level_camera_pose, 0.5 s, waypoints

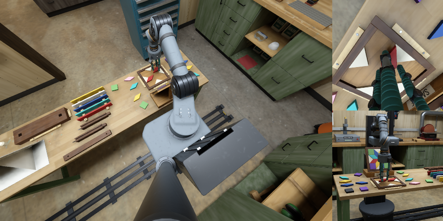R -89 786 715, 0 100 0, 91 1 42, 45. Base. Camera 839, 0 93 36, 100 0 0
R478696429500600500591501542045 B500500500

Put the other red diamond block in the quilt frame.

R478699428500600500591501542038
